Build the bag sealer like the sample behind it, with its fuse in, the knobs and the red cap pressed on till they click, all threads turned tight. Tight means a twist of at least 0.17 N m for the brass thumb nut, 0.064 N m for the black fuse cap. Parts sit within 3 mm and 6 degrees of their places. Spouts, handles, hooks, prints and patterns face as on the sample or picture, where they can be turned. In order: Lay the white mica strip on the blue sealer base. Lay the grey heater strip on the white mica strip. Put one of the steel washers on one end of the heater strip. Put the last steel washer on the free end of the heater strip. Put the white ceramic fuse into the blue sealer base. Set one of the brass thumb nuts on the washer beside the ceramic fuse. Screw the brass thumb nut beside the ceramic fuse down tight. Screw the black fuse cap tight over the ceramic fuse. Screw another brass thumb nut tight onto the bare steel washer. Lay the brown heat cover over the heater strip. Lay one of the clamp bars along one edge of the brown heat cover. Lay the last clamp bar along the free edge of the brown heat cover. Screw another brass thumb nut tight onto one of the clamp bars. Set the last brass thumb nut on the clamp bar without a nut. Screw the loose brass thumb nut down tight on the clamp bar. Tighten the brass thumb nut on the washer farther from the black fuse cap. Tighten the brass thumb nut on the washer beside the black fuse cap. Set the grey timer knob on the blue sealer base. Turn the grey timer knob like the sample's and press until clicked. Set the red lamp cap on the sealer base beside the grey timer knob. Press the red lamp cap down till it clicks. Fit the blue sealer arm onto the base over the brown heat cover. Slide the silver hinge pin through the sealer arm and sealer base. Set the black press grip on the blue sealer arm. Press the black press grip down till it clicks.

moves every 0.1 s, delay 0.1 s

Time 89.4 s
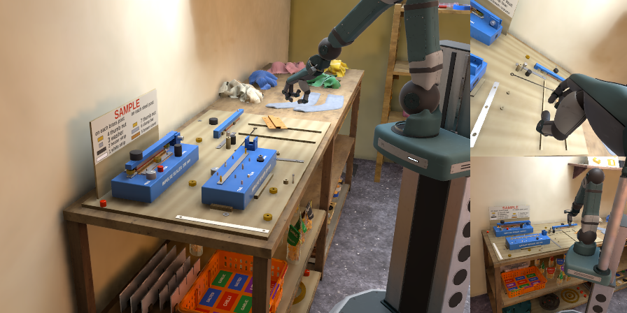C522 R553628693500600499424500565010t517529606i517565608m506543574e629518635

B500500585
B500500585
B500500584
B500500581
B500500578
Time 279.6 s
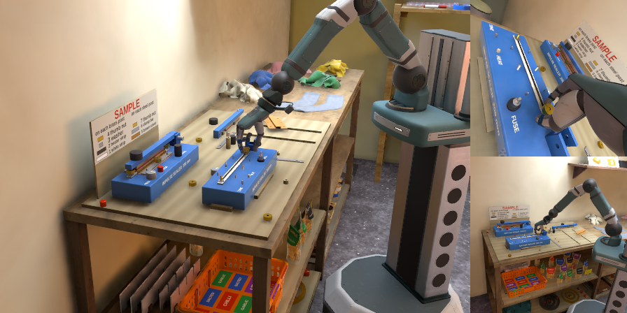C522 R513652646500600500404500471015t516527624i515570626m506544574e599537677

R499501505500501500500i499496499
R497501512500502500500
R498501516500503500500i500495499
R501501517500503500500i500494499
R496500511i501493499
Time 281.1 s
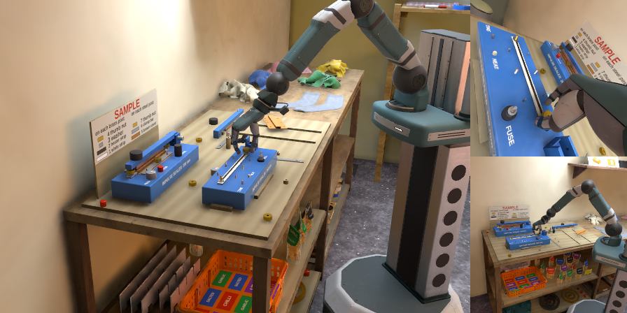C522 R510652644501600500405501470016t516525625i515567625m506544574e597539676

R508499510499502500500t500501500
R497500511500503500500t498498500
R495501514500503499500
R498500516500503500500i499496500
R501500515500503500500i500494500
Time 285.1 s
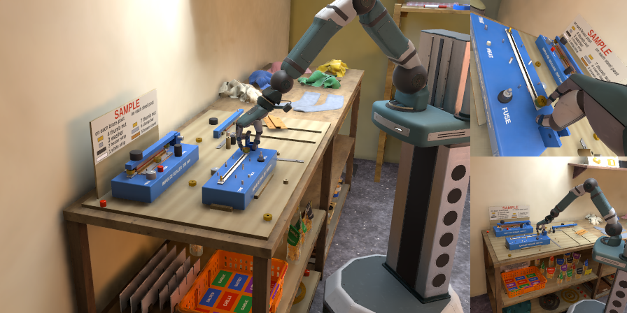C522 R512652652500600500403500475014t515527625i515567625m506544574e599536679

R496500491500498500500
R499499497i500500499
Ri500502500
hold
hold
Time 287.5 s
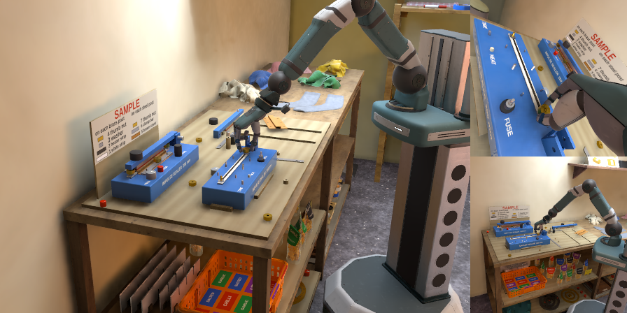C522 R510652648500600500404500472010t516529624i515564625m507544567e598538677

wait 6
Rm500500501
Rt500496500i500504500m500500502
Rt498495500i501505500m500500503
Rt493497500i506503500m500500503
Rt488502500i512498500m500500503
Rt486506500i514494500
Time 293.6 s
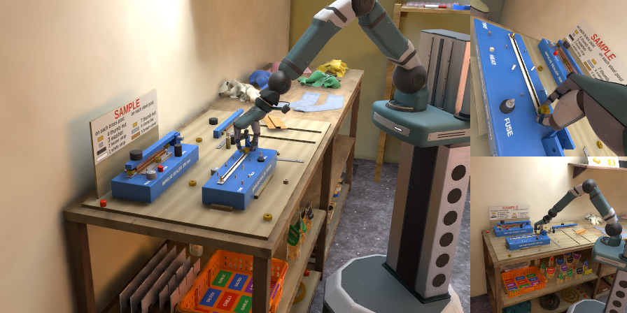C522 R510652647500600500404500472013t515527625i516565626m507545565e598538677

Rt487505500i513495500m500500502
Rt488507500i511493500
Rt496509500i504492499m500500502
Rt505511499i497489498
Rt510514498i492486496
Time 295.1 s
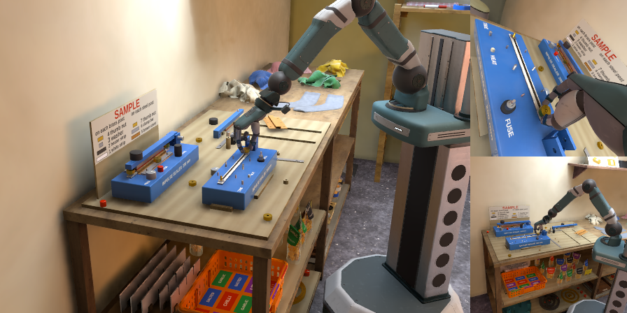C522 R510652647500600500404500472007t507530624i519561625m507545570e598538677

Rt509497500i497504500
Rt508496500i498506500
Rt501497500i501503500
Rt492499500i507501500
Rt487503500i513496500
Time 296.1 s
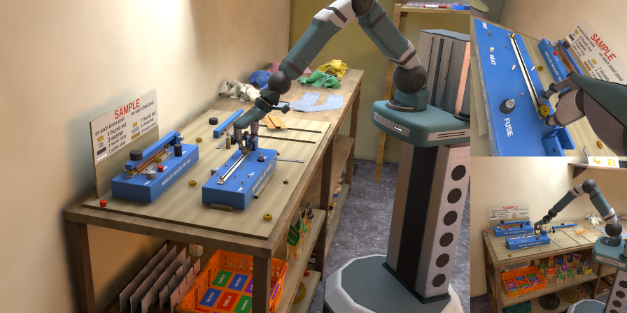C522 R510652647500600500404500472003t501533625i530558625m507545570e598538677

Rt512509499i494490497
Ri495491496
Rt512509498i494491496
Rt513510497i494490495
Rt513511496i494490495
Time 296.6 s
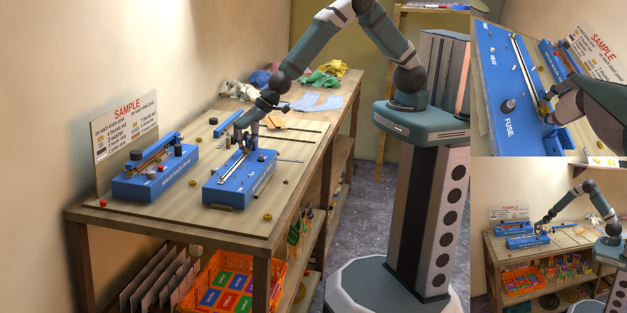C522 R511652647500600500404500472004t505532625i526558626m507545570e598538677

Rt513512496i494489495
Rt513513496i495489496
Rt513514496i496488496
hold
Rt509498500i497503500
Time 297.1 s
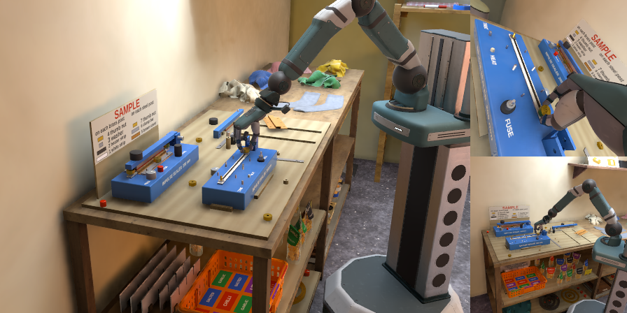C522 R510652647500600500404500472008t508530624i517561626m507545570e598538677

Rt508495500i498505500
Rt506496500i499505500
Rt497498500i505502500
Rt488502500i511499500
Rt485506500i514495500
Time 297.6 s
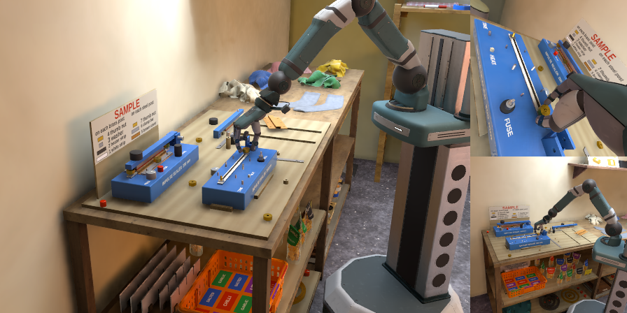C522 R510652647500600500404500472016t513525624i518566626m507545570e598538677

Rt488508500i510493500
Rt497509500i503491499
Rt506512499i496488497
Rt511514498i493486495
Rt513509499i494490497
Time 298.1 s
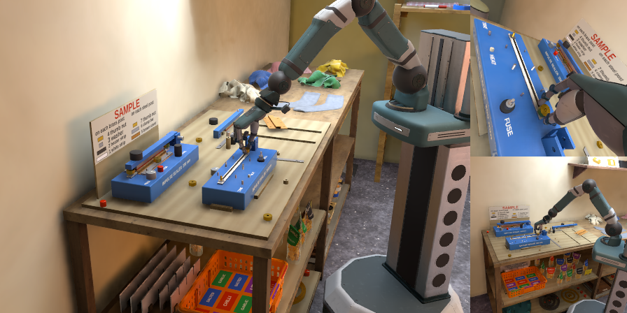C522 R511652648500600500404500472001t501535625i529556625m507545570e598538677

hold
hold
Rt511510498i495491496
Rt511511497i494491495
Rt511511497
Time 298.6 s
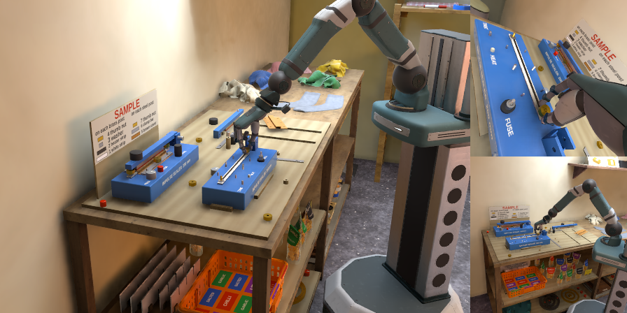C522 R511652647500600500404500472004t505532625i526557626m507545570e598538677

Rt512512497i495490496
R499499502500500500500t512513496i496490496
Ri496490496
Rt503499499i498504500
Rt501496500i499506500
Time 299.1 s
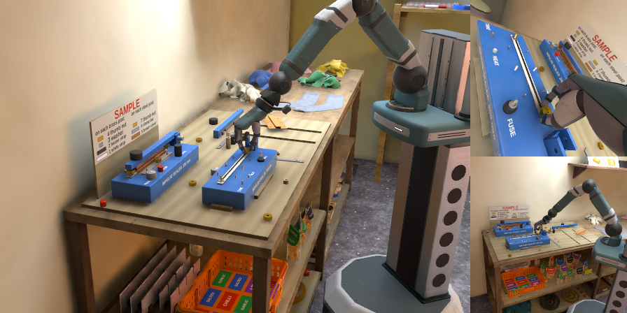C522 R511652646500600500404500472007t509530624i521559625m507545570e598538677

R498499504t500496500i500506500
Rt497498500i503503500
Rt494501500i506500500
Rt492504500i509496500
Rt492506500i508494500
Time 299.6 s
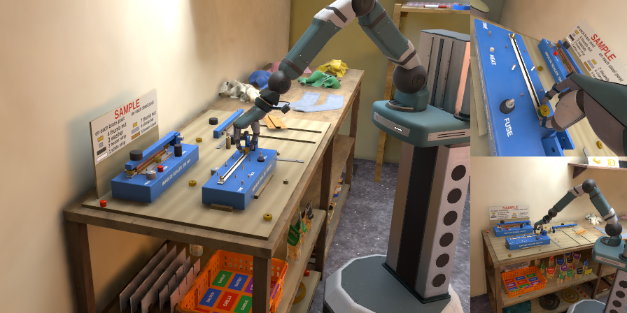C522 R510652647500600500404500472013t505527624i525565625m507545570e598538677

Rt497507500i503493500
Rt504510500i497491499
Rt510513499i492487497
Rt511513498i493487496
Rt512508499i494491496
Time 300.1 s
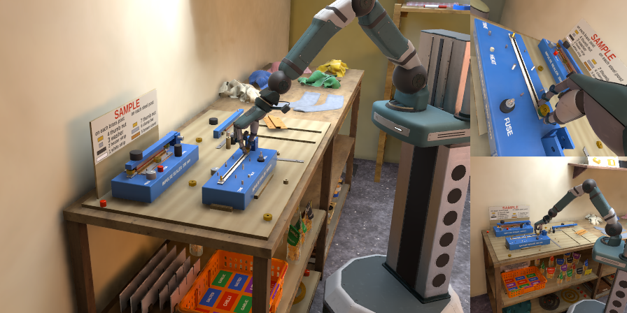C522 R511652648500600500404500472000t502535625i528556626m507545570e598538677

Ri495491496
Rt513508499
hold
Ri496491496
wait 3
Rt514510499
Rt502497500i501504500
Rt501495500i503506500
hold
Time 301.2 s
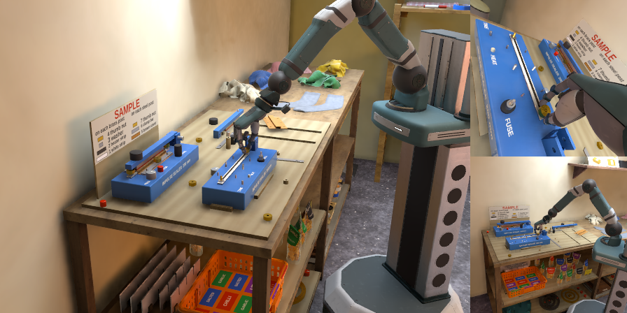C522 R511652647500600500404500472003t501533624i526558625m507545570e598538677

Rt499499500i503502500
Rt497502500i503499500
Rt497503500i503497500
Rt499504500i501496500
Rt503506500i497494499
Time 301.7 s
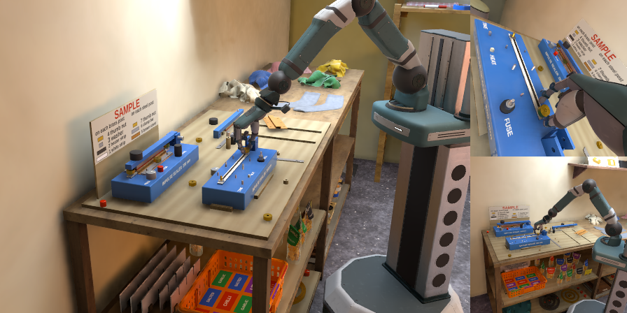C522 R510652647500600500404500472007t499531624i531561625m507545570e598538677

Rt509511500i494489498
Rt512513499i493487496
Rt513508500i494491497
hold
Rt512508499
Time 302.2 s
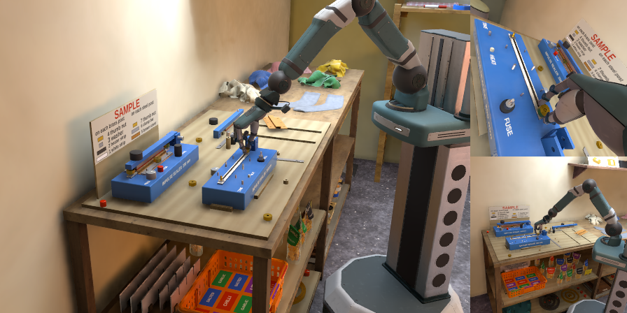C522 R511652647500600500404500472001t502535625i527556625m507545570e598537677

hold
Ri496491497
hold
Rt513509499
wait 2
Rt510511498i497491496
Rt505504500i500498498
Rt500497501i503504500
Rt500496501i503505501
Rt504494500i499507500
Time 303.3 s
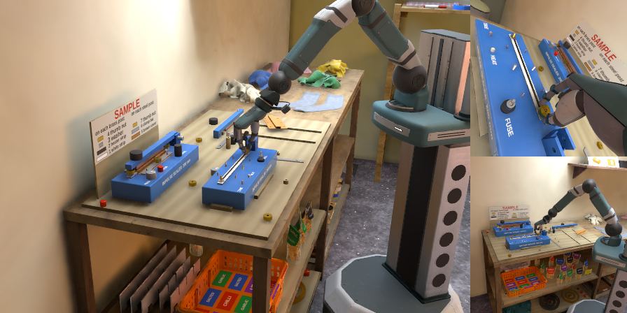C522 R511652647500600500404500472003t500534624i527558625m507545570e598538677

Rt508494500i493507500
Rt512494500i489506500
Rt501500500i499500500
Rt500501500i499500500m500500501
Rt505499500i497502500m500499504
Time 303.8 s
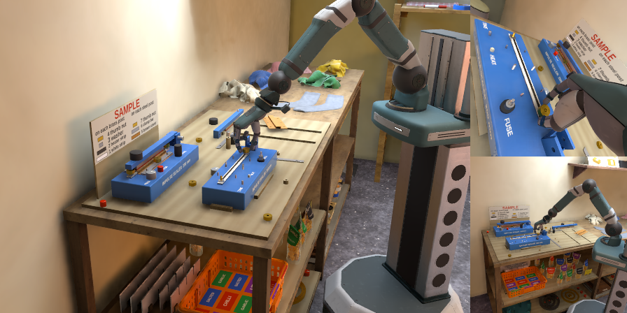C522 R510652647500600500404500472015t510526625i520567626m507545570e598538677

hold
R500500500501499500500t505497500i496503500
R500500499504494501500i497502500
R500500499507489502500
R500501499508487503500
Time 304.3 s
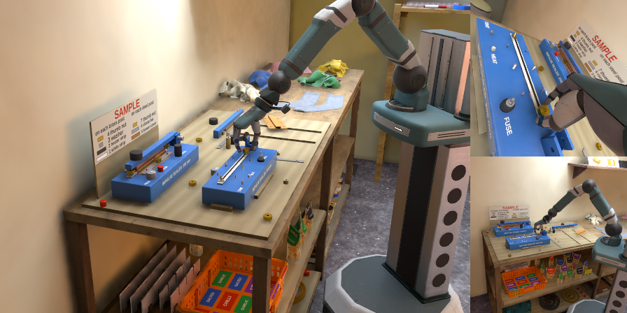C522 R510652647499600502405500469017t515524625i516569626m507544574e598538677

R501501499508487504500
R502500499508487504500
R501499499507489504500
R500500499504493502500
hold
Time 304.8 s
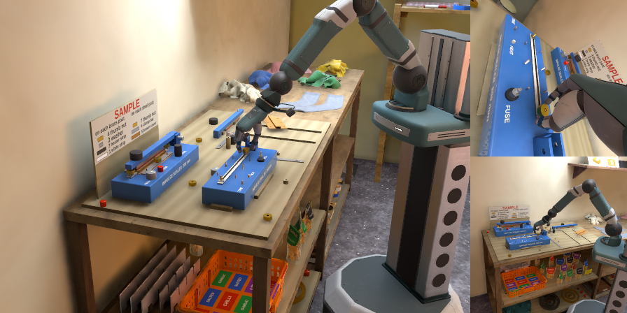C522 R510652647491598516414500448018t515524625i515570626m507544574e598537676

R500500500500500500500
hold
Rt501507500i500494500
hold
Rt500507500i500494500
Rt500501500i500494500
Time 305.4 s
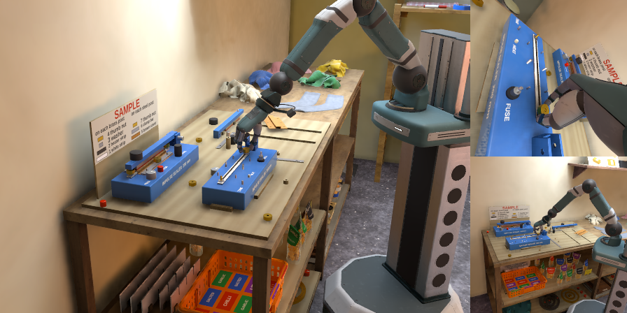C522 R510652647490598517415500447011t515528625i515565626m507544574e598537676

Rt500503499i500497499
Rt501513496i502488496m500499499
Rt502524492i503480492m500500497
Rt503529489i504475489
Rm500500497
Rm500500497
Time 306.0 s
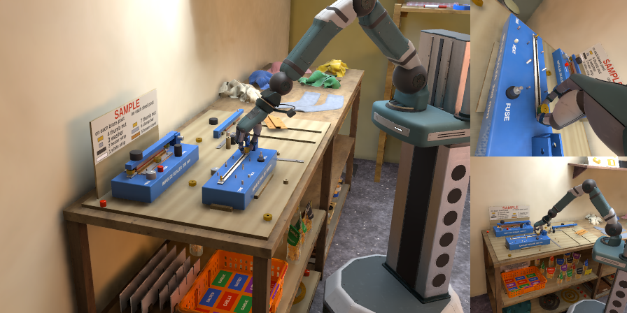C522 R510652648490598517415500447007t515530624i525560625m507544571e598537676

Rt504527489i491481491m500500497
Rt507527489m500500497
Rt505525491i490487494m500500497
R497499500499501500500
R497499501496506498500i492484492m500500497
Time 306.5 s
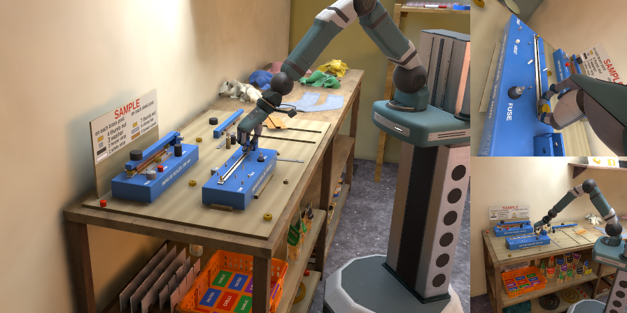C522 R511652647490598517415501447003t512532624i525557624m507544566e599537676

R495498504492512497500t507524491i497481491m500500497
R495498505490515496500
R495498507490516496500
R495497509489517497500
R496497510489517497500
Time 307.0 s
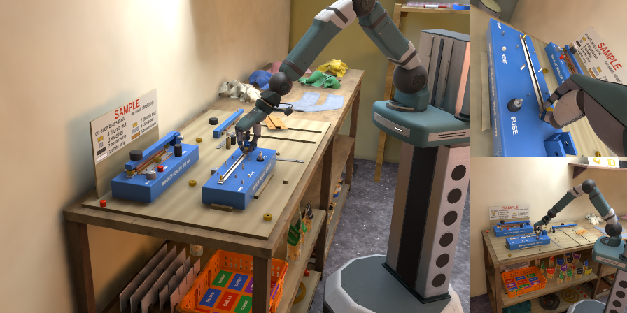C522 R511652646499600504406500466000t516537623i516556623m507544563e598538676

R497497511489517498500
R499497511489516499500t498511495i503483492m500501500
R500497511489516499500t498510496
R500498510490514499500i502483492
R500499509494509500500t495508497i500482492
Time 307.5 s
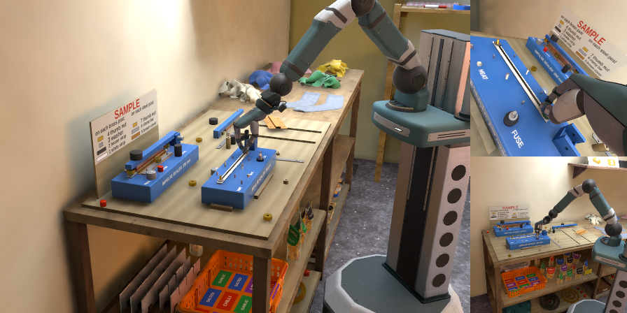C522 R510652646501599484400500494000t523550619i520552623m507545563e598538677

R501499508t496509496
R501499508i502481491
Rt496510495i502480490
R500499502500500500500
hold
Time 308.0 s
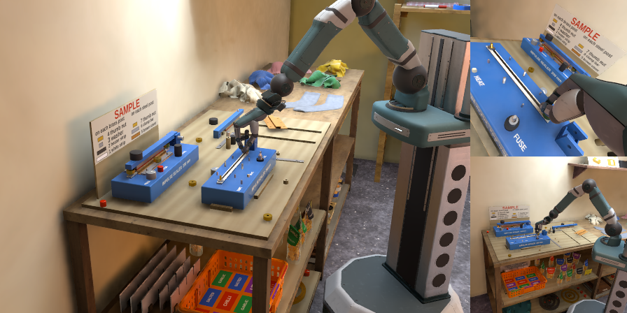C522 R510652646499598480400499499000t523549619i517554624m507545563e598537678

hold
hold
hold
R500500501500500500500
hold
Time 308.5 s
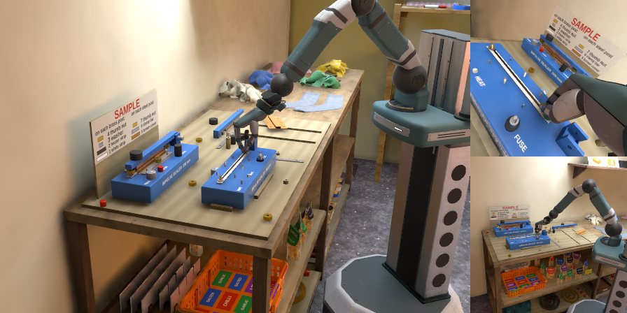C522 R510652645500598480400499498000t523549619i517553624m507545563e598538677

R500499502i504481491
Rt496509495
Rt496508494i503482491
R500500501
R500500500t496508494i502483491
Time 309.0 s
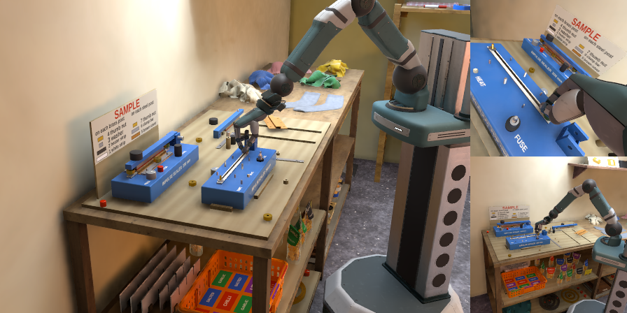C522 R510652645500598480400499498000t523548619i519554624m507545563e598538677

Rt496508495i500483492
Rt495508494i497485492
Rt495508495
Rt497507495i501486493
R501500503t497503496i502490495
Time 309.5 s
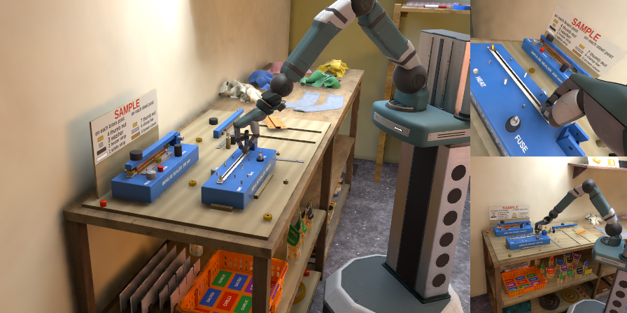C522 R510652645500598480400499498000t522547617i517552623m507545563e598538677

R501499508500501500500t496490501i499504501m500499505
R501497511t495475504i497521505m499499509
R501493510500501499500t496472505i496527506m499499506
R500488509500501499500t497478504i496526504
R499483503t499491502i499511500m500500502
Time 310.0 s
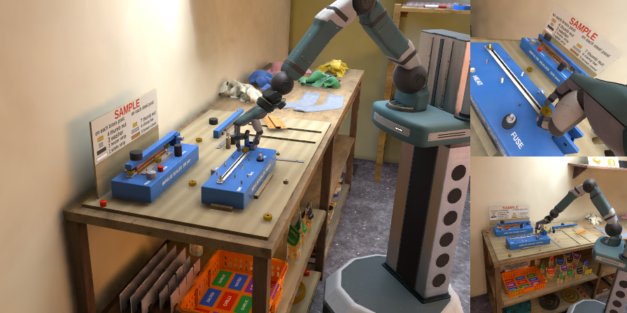C522 R510650648500598480400500499022t517522621i514574629m506544570e599537678

R500486499t499499502i500503500
R500492499i500502499m500500502
Rt499502501i499503499m500500502
R500500499t499502501m500500502
hold
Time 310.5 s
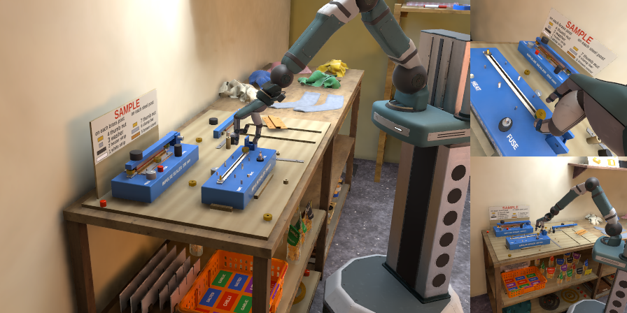C522 R510646648500598480400500499027t516519623i514578629m506543573e601534679

Rt500502501
R500500501
hold
hold
hold
R500500501
Rt500501500
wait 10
R499502500504495501500t500506500i500498500
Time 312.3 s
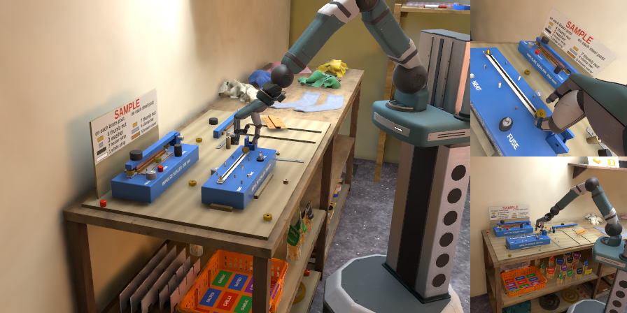C522 R510646648500598480400500499024t516521624i513577629m506544574e602534679

R499503500508489501500t500503500i500502499
R499504499510487501500
R499504499509488501500t499500500
R499506499509488501500
R499509500508489501500
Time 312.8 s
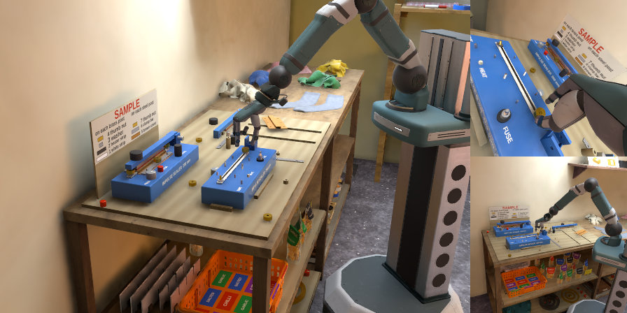C522 R510647648501600493402499483019t516525624i514575629m506544574e600535678

R500510500505493501500
R500510500
R500506500
R500502500
hold
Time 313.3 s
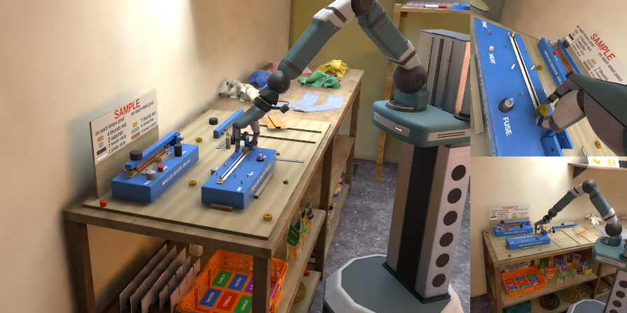C522 R510652649500600501404500472019t515525624i514575629m506544574e598538677

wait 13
Rt500504500i501485499
Ri502481498
Rt500504500i502484498
Rt500499500i501490498
Rt500506499i502485497m500500499
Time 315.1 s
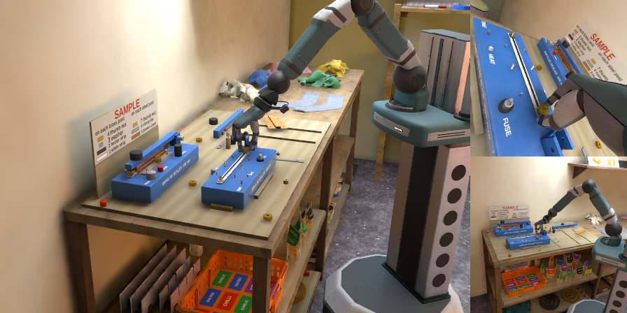C522 R509652649500600500404500472011t515527625i515562628m506544574e598538677

Rt501512497i503479494m500500497
Rt502517495i504475492
Rm500500497
Rm500500497
R503500501t503516495m500500497
Rm500500497
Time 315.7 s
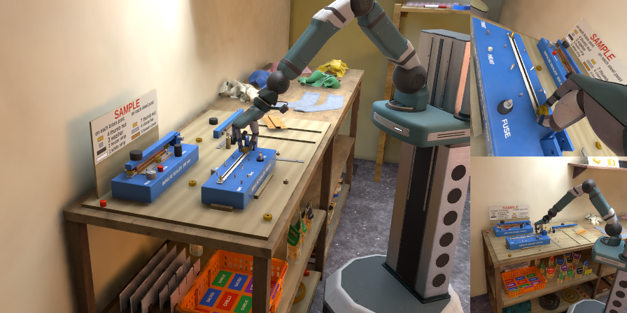C522 R509652648499600500404500472010t514527624i515560627m506544570e598538677

hold
Rt503516496i504476492m500500497
hold
Rm500500497
hold
hold
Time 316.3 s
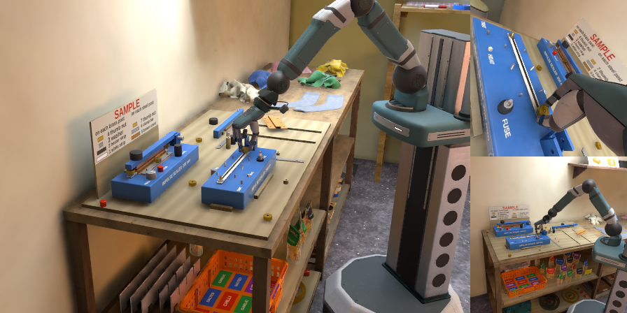C522 R509652648499600500404499472010t514527624i515560627m506544564e598538677

Rt503517496m500501498
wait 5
Rt501510497i502488497m500500501
Rt500497500i503484496m500500502
Rt499495500i504475492m500500503
Rt494497500
Rt488502500m500500502
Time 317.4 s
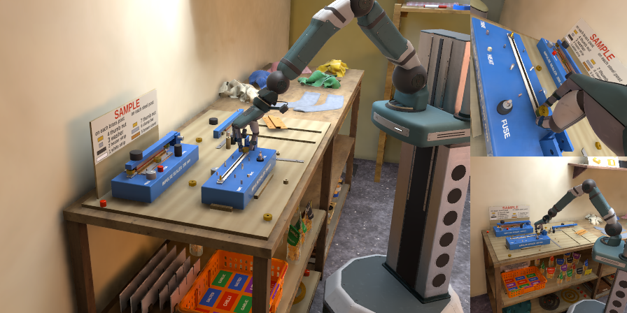C522 R509652648499600500404499472013t514523624i516558627m506545565e598538677

Rt486507500m500499502
Rt491509500
Rt500510500i504477492m500500502
Rt508513499i504474490
Rt513516498i504481493
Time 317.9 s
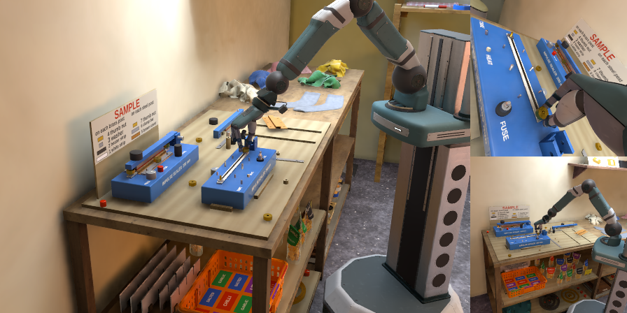C522 R508652648499600500404499472004t501531625i516555627m506544568e597538677

Rt515511499i508494499
Ri502491497
R505500498t512509498i495486495m500500501
Rt511508497i494483494
Rt513509496
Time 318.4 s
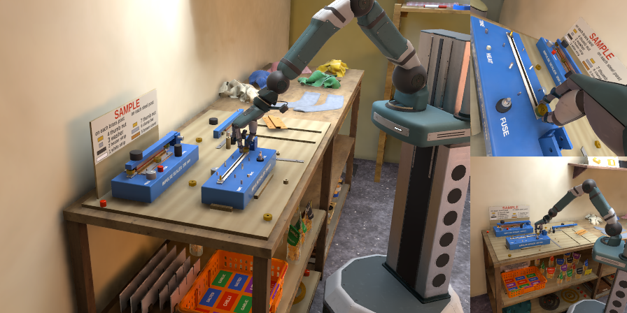C522 R509652649499600500404499473001t506535624i524559628m506544569e598538678

Ri495482494
Rt514511496
hold
hold
Rt512493502i498501500
Rt512490502i499499500
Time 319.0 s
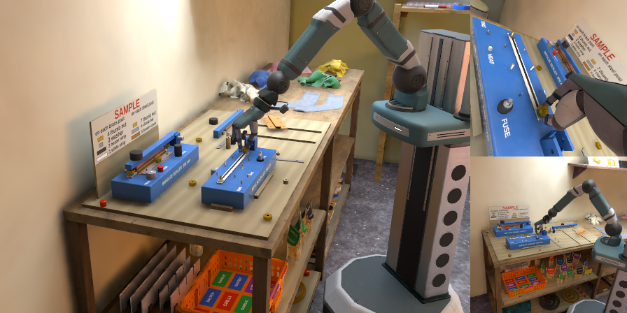C522 R509652649499600500404499472003t504534623i517560628m506544569e598538677

Rt512490502i503477493
Rt501496500i504473491
R500501503t491500500
Rt486505500
Rt486508500
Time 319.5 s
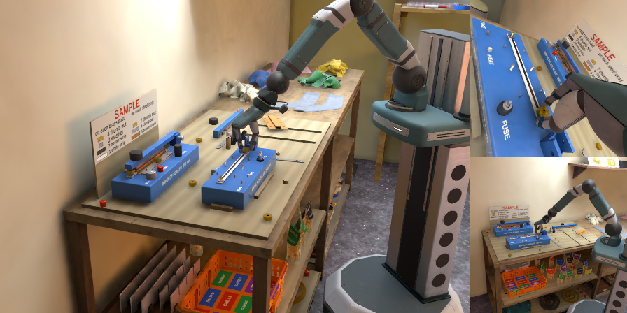C522 R508652648499600500404499472013t512523625i520556627m506544569e597538677

Rt494509500i499477491
R505500501t505512499i501474489
Rt512515498i499475490
Rt515510499i503490497
Ri506493498
